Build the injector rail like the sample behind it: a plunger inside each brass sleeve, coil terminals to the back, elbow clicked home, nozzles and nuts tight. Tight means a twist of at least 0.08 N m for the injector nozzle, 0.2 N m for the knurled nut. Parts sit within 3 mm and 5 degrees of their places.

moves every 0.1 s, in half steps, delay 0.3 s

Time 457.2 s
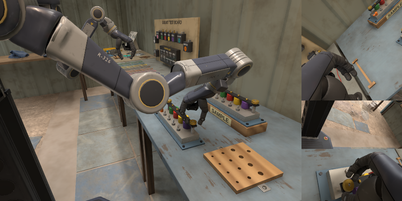C524 R534584391500600500404500529029t515524625i524568625m507569625r490540566l479539560e502536349 L465543490500600500401500483032t515477624i523429626m506430625r490459566l479461559e395552478

R508506503
Rt500505500i500496500m500496500
Rt500506500m500495500
Rt500506500i500495500
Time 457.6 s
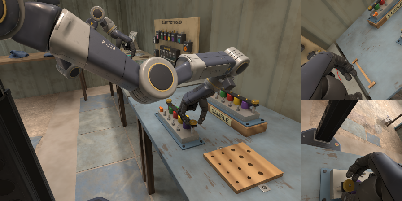C524 R534585391500600500402500518029t515524625i524568625m507569625r490540566l479539560e503534349 L465543490500600500401500483032t515477624i523429626m506430625r490459566l479461559e395552478

Rt500505500i500495500m500495500
Rt500500499i500495500m500499500
Rt500504499i499499500
Rt501510497i499497499m499497498r500500498l500501498
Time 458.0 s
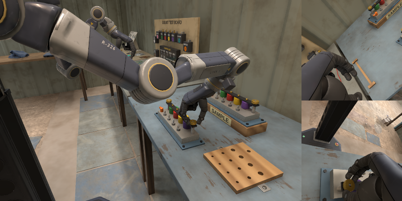C524 R534584391500600500402500519019t515529625i524563626m507564626r490540566l479539560e503534349 L465543490500600500401500483032t515477624i523429626m506430625r490459566l479461559e395552478

Rt502515496i499496498m499494497r500500497l500500497
R508504503499506502500t501512497m500495498l501500497
R505504504499546502500r500500497l501500497
R503504502500592500500r500500497
R503504502500612500500t502512497i499495499l500500498
R503504502500616500500t502513496i499494498m499495498r500500497l500500498
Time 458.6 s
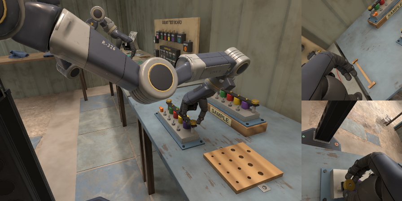C524 R534585391500600500403500524018t514531624i524563625m506563625r490540563l479539557e502536347 L465543490500600500401500483032t515477624i523429626m506430625r490459566l479461559e395552478

R503504502500616500500t503515496m499494498l500500498
R503502502500616500500i499493498r500501497l500501498
R503502502500616500500l500501498
R505502504500614500500
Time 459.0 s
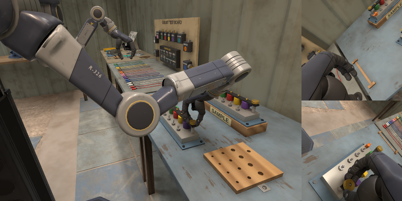C524 R534585391500600499453501588017t514531624i524563625m506563625r490540560l479539554e485554337 L465543490500600500401500483032t515477624i523429626m506430625r490459566l479461559e395552478

R505502504500614500500m500493498r499501498l500501499
R503504502500614500500
R503504502500612500500
R503504502498608499500r500502499l500501499
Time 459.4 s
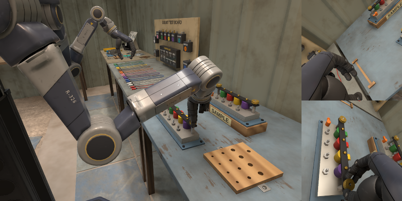C524 R534585391499600499536501593017t515532624i524563625m506563625r490541558l479540552e465564336 L465543490500600500401500483032t515477624i523429626m506430625r490459566l479461559e395552478

R506504502498606499500
R506504502500604500500
R504504501500608500500
R504504501500614500500
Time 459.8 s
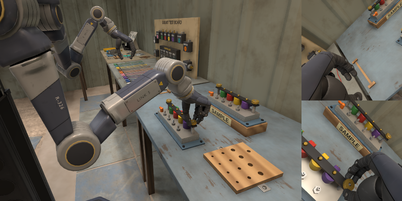C524 R534585391499600500593501536017t515531624i524563625m506563625r490542556l478542551e458566338 L465543490500600500401500483032t515477624i523429626m506430625r490459566l479461559e395552478

R507504500497616500500
R506504499497616500500
R506502499500600500500
R506502499500574500500
